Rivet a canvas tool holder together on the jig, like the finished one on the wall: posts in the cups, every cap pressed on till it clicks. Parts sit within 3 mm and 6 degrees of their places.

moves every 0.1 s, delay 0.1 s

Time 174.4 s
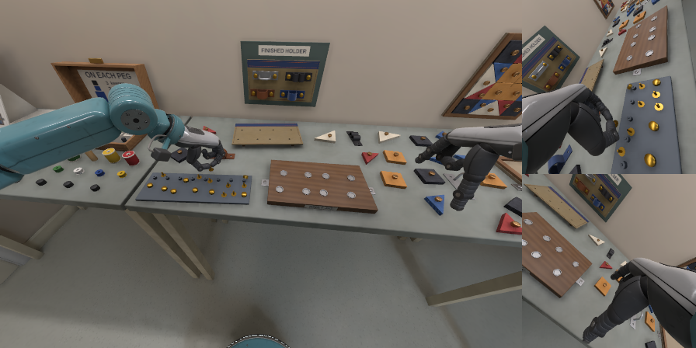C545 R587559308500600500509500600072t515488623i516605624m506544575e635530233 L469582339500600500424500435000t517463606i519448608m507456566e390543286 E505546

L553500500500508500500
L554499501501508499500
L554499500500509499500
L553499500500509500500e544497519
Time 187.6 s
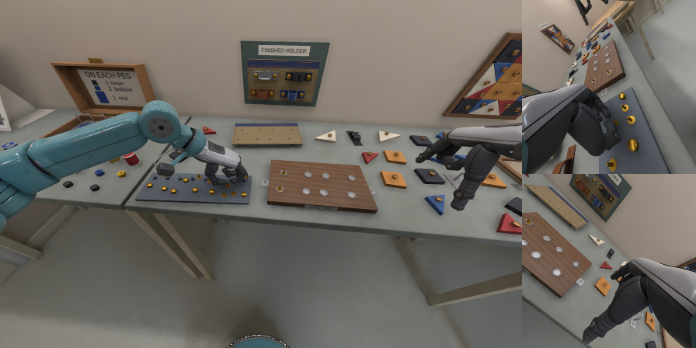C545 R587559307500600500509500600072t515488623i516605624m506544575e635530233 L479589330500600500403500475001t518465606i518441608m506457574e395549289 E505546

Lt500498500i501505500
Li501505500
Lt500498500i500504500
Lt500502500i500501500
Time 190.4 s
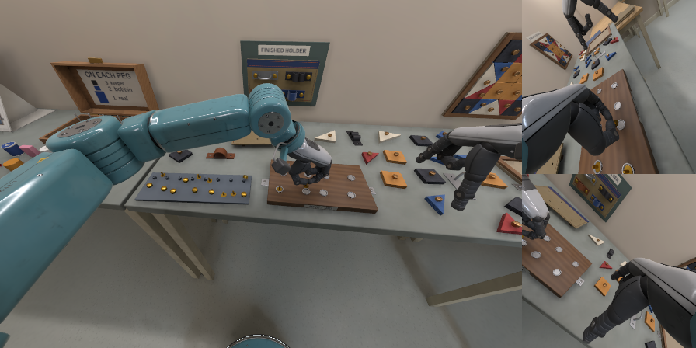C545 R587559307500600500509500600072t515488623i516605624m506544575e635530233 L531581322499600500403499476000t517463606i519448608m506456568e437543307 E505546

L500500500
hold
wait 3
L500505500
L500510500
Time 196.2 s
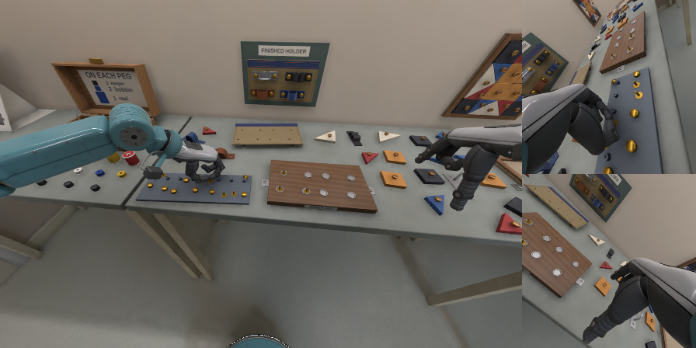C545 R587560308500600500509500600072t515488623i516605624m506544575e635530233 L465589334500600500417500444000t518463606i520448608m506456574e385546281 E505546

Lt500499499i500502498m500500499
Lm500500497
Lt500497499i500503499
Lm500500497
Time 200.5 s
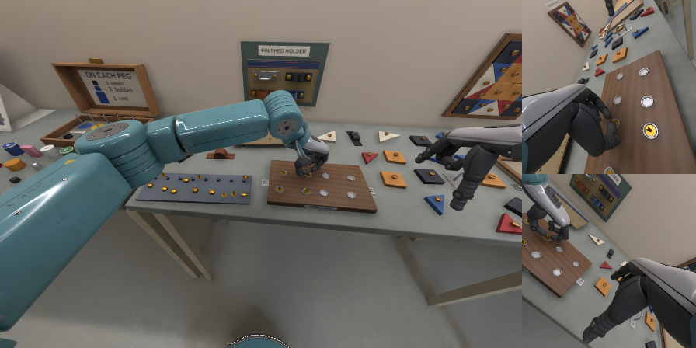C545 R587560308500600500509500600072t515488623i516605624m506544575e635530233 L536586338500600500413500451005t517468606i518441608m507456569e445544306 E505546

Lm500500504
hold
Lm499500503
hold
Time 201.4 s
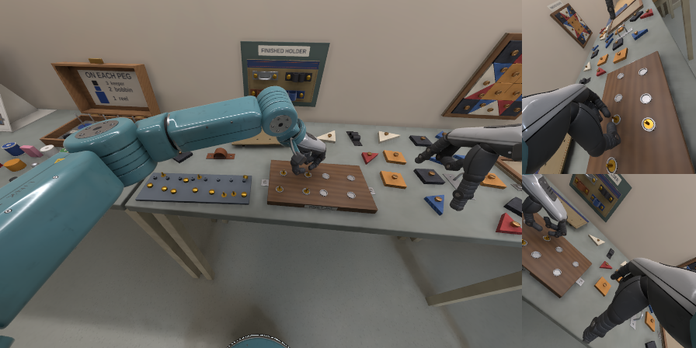C545 R587560308500600500509500600072t515488623i516605624m506544575e635530233 L531583337500600501413500451005t517467606i518439608m506456574e442543307 E505546

L448501485499497500500e446500493
L446501484
L446501485499498500500
L446501485499497500500
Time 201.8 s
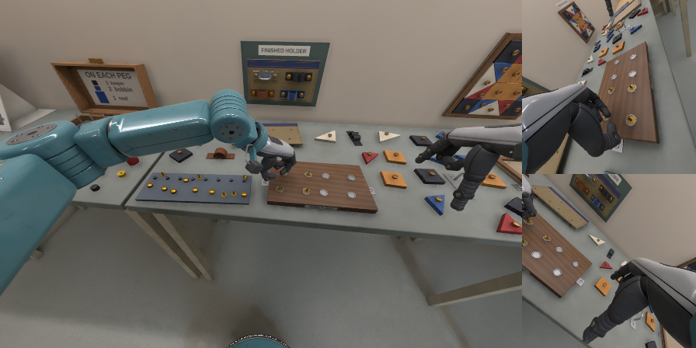C545 R587559308500600500509500600072t515488623i516605624m506544575e635530233 L509583330500600501415501448005t517467606i518439608m507456574e420543304 E505546

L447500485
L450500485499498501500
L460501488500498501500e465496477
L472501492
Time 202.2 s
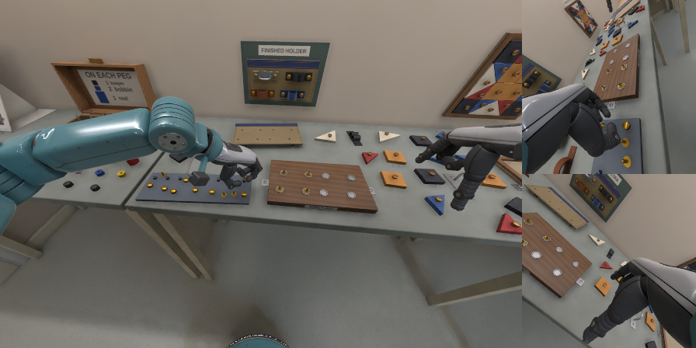C545 R587559308500600500509500600072t515488623i516605624m506544575e635530233 L488583324500600500417501444005t517467606i518439608m507456574e399544294 E505546

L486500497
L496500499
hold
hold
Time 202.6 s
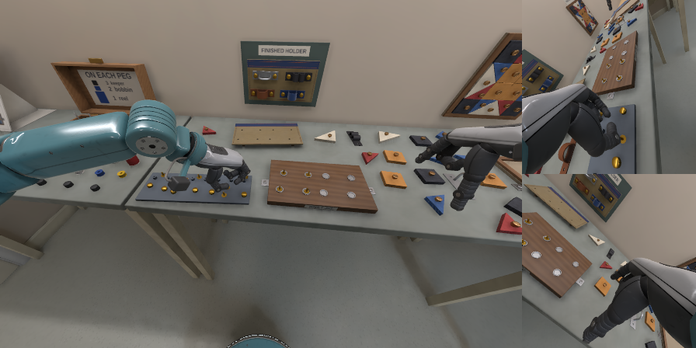C545 R587559308500600500509500600072t515488623i516605624m506544575e635530233 L483584323500600501417500444005t517467606i518439608m507456574e393543289 E505546

hold
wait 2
L493500500500505500500
L487500499500510500500
L485500499500511500500
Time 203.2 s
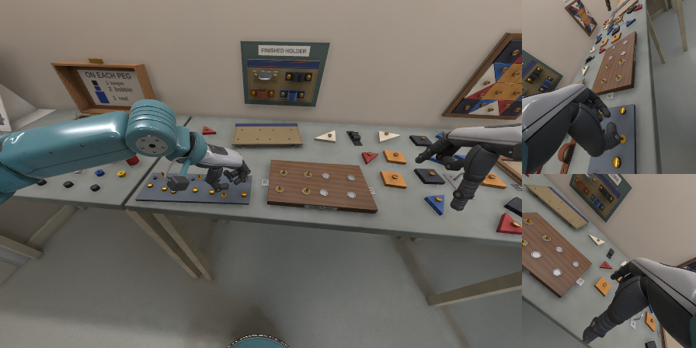C545 R587559308500600500509500600072t515488623i516605624m506544575e635530233 L482583323500600500416500446005t517467606i518439608m507456574e392543288 E505546

L487500499500510500500
L492500499499507500500
hold
L500501500500500500500
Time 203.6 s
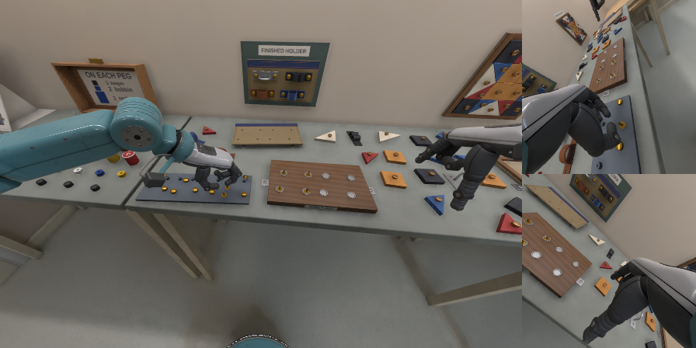C545 R587559308500600500509500600072t515488623i516605624m506544575e635530233 L477583322500600500409500459005t517467606i518439608m507456574e388543285 E505546

hold
L500500500
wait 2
L501506499
L502511498
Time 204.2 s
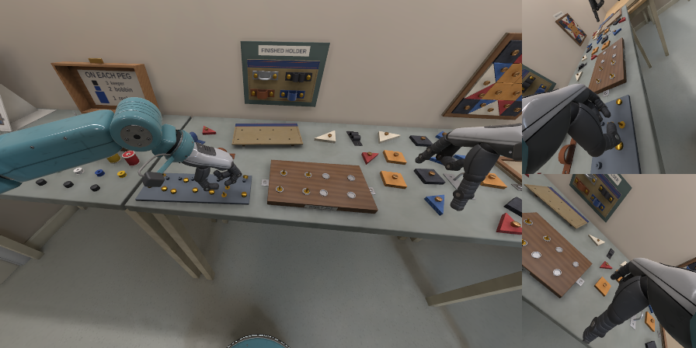C545 R587559308500600500509500600072t515488623i516605624m506544575e635530233 L476583322500600500409500459005t517467606i518439608m507456574e388543285 E505546

L502513498
L501512499
L500508500
hold
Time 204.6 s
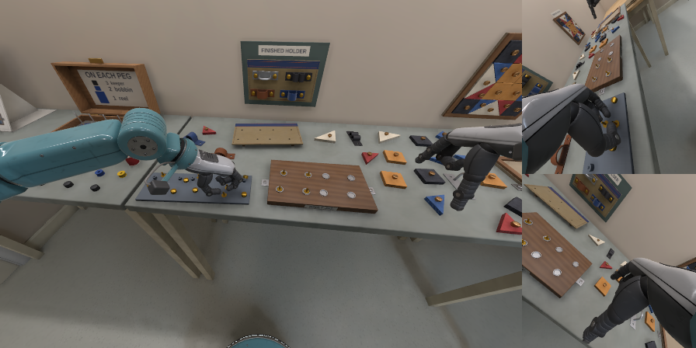C545 R587559308500600500509500600072t515488623i516605624m506544575e635530233 L477588321500600500409500459005t517467606i518439608m507456574e388545285 E505546

L500500500
Lt500497500i500503500
Lt501495500i501505500
Li501505500
Li500505500
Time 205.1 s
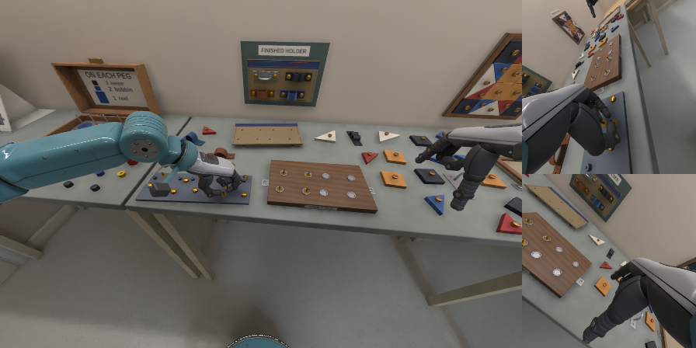C545 R587559308500600500509500600072t515488623i516605624m506544575e635530233 L477589321500600500409500459001t517465606i518441608m507456574e388546285 E505546

Lt500499500i500505500
Lt500499500i500505500
Lt500498500
Lt500501499i500502499
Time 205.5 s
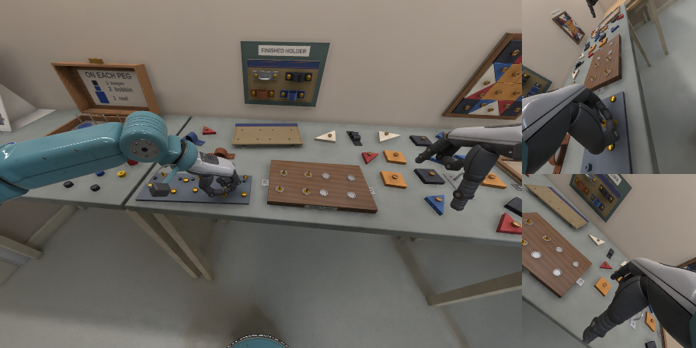C545 R587559308500600500509500600072t515488623i516605624m506544575e635530233 L477589321500600500409500459000t518462607i519447609m507456574e388546285 E505546

Lt500499498i501503498m500500498
Lm500500497
Lt500497499m500500497
Li500503499m500500497
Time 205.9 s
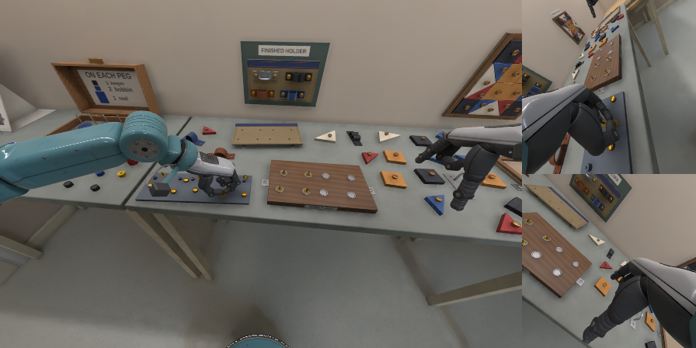C545 R587559308500600500509500600072t515488623i516605624m506544575e635530233 L477589322500600500409500459000t518463606i519448608m507456573e388546285 E505546

Lm500500497
Lm500500497
Lm500500497
L500499500
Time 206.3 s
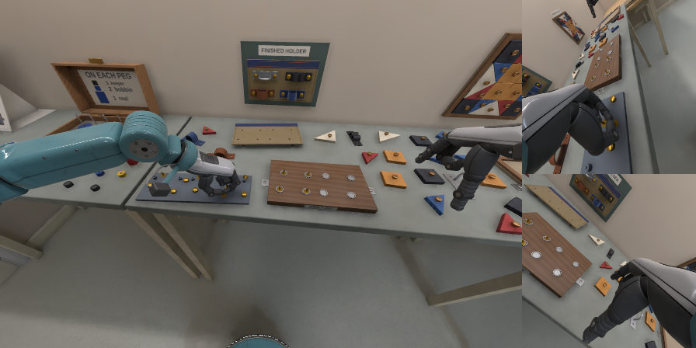C545 R587559308500600500509500600072t515488623i516605624m506544575e635530233 L477589322500600500409500459000t517463606i519449608m507456569e388546285 E505546

L501491500
L505482500
L518479500500501500500
L533481500e525490523
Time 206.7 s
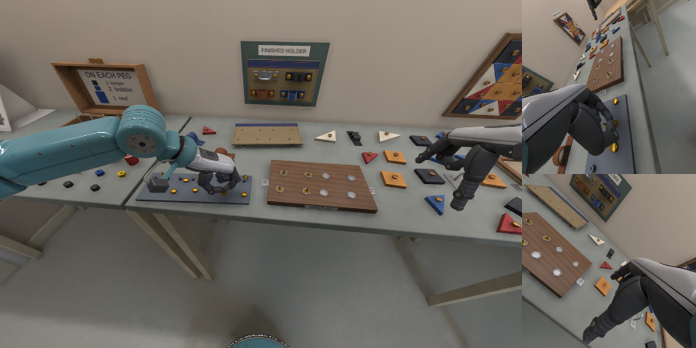C545 R587559308500600500509500600072t515488623i516605624m506544575e635530233 L478585321500600500409500459000t517463606i519449608m507456567e389544285 E505546

L544488500500502500500e536492528
L549496500500502500500e540497527
L551500500500502500500e544499525
L551500500500502500500
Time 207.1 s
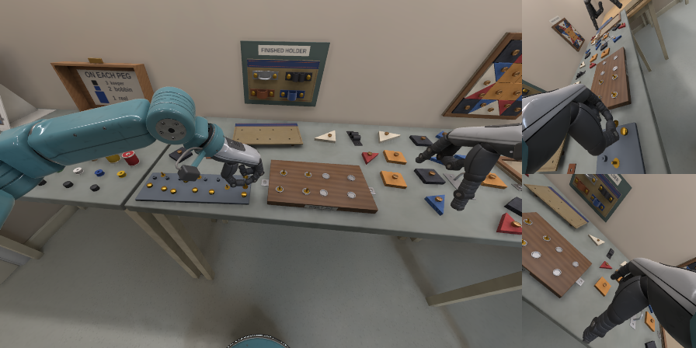C545 R587559308500600500509500600072t515488623i516605624m506544575e635530233 L495580321500600500408500461000t517463606i519449608m507456567e403542296 E505546

L551500500
L550500500501502499500
L550500499501502499500
L550500499500502500500
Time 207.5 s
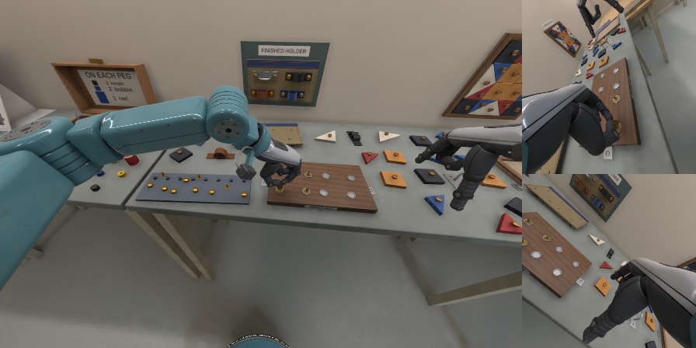C545 R587559308500600500509500600072t515488623i516605624m506544575e635530233 L516580322500600500407500464000t517463606i519449608m507456567e423542304 E505546

L550500500500502500500e548495505
L546500500501502499500
L534502500
L521505500
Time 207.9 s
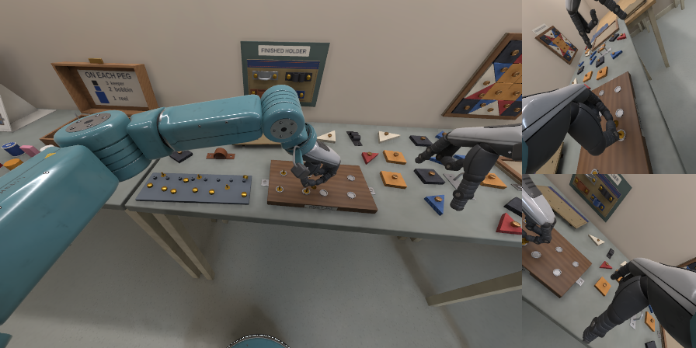C545 R587559308500600500509500600072t515488623i516605624m506544575e635530233 L537580321499600500406499466000t517463606i519449608m507456567e443540307 E505546

L509504500
hold
L500500500
hold
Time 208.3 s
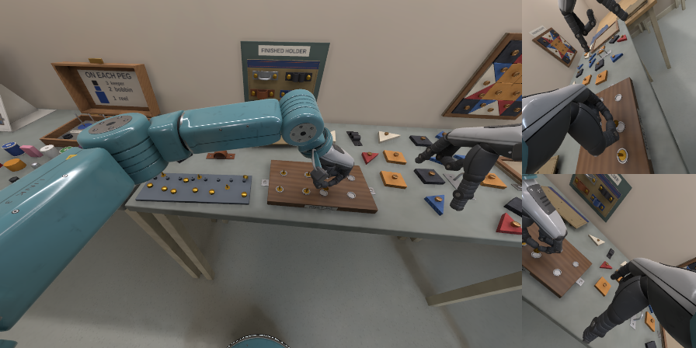C545 R587559308500600500509500600072t515488623i516605624m506544575e635530233 L543581321500600500406500467000t517463606i519449608m507456567e448541306 E505546

L500500500
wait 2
L500505500t502497498m500500499
L500510500
L499512501
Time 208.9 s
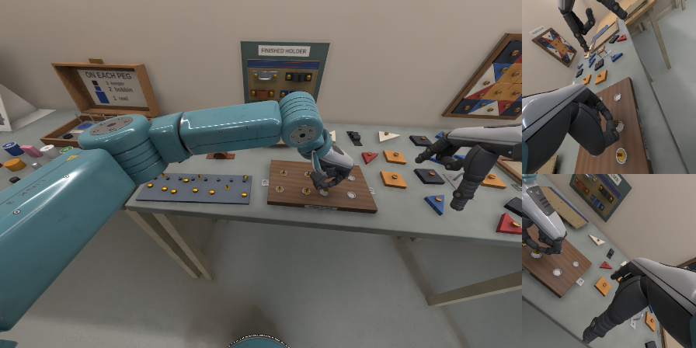C545 R587559308500600500509500600072t515488623i516605624m506544575e635530233 L543583321500600500406500467000t518463606i519449608m507456567e448542306 E505546

L499510501t500497499i500502499
L500506500t499499500i500501500
Lt499501500i500499500
Lt500502500
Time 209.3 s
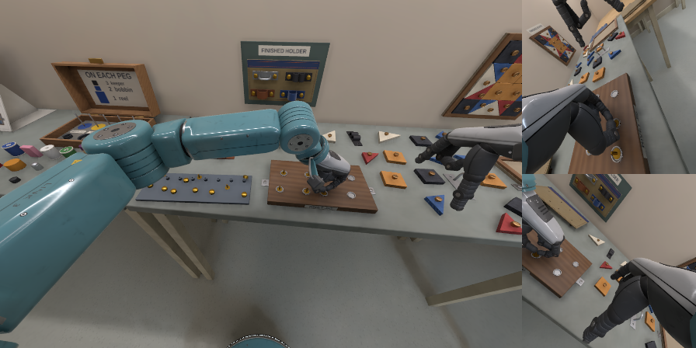C545 R587559308500600500509500600072t515488623i516605624m506544575e635530233 L543586322500600500406500467000t518463606i519449609m507456566e448544306 E505546

Lt500503500i500497500
Lt500503500i499497500
Lt500505500i499492500m500500502
Lt500503500
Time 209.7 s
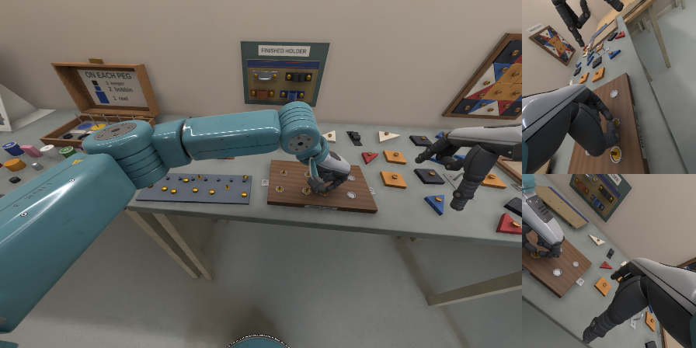C545 R587559308500600500509500600072t515488623i516605624m506544575e635530233 L543586322500600500406500467000t518466606i519446608m507456566e448544306 E505546

Lt499500500
Lt500499500m499500506
Li500499499
Lm500500502
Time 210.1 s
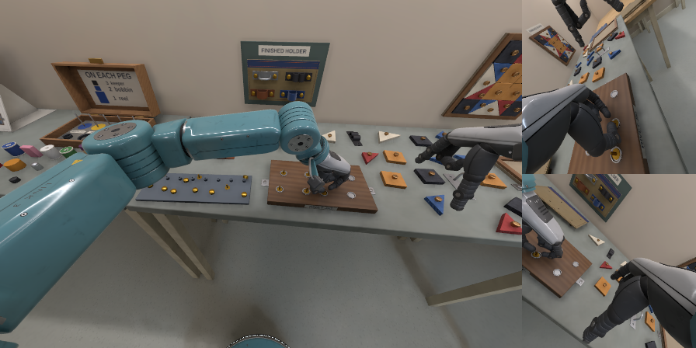C545 R587559308500600500509500600072t515488623i516605624m506544575e635530233 L543586322500600500406500467004t518467606i518439608m506457571e448544306 E505546

Lm500500502
Lm500500502
hold
L499499500
L493494501
R500501500 L485490502500498500500
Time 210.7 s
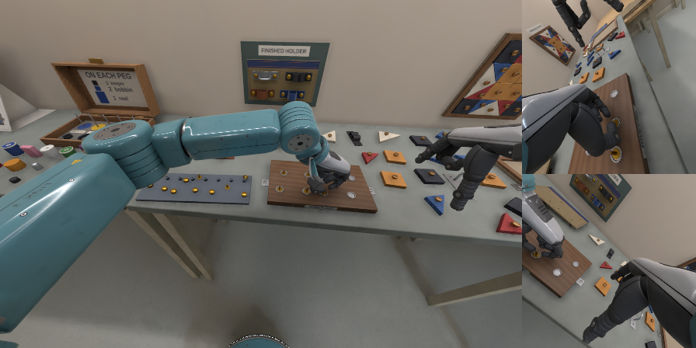C545 R587559308500600500509500600072t515488623i516605624m506544575e635530233 L542586322500600500406500467004t518467606i518439608m506457574e448544306 E505546

L468492505500495500500
L453497507500493500500e456497499
L445500509499492500500e449498496
L444501509499491501500e449499492
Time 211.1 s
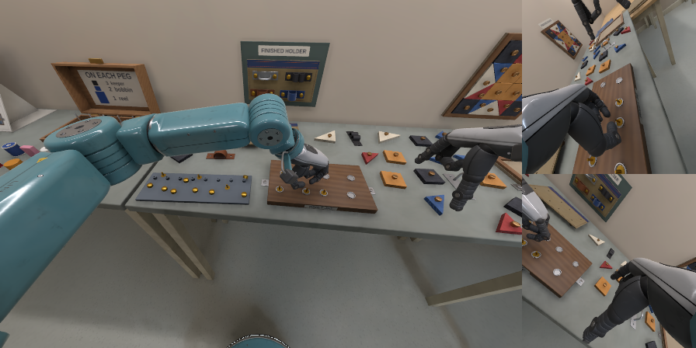C545 R587560308500600500509500600072t515488623i516605624m506544575e635530233 L527583324501600501409501459004t518467606i518439608m506457574e436543306 E505546

L445501509500491501500e451500489
L445500509500492500500e452500485
L444500509499492500500e453500481
L444500509499491501500e455499478
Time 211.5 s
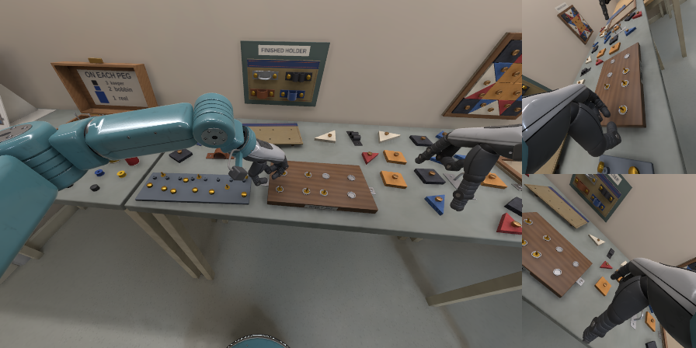C545 R587560307500600500509500600072t515488623i516605624m506544575e635530233 L504583328501600500414501448004t518467606i518439608m506457574e414542301 E505546

L445501508500491501500e458499476
L445501509500492501500e459499473
L444500509500492500500e463498471
L444500509500492500500e465497469
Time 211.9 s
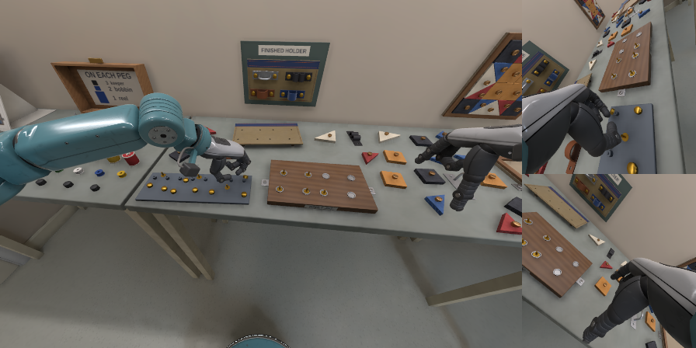C545 R587560308500600500509500600072t515488623i516605624m506544575e635530233 L480583331500600500422500438004t518467606i518439608m506457574e395542291 E505546

L445500509500491500500
L445500509499491501500
L445500509499491501500
L444501509500492500500
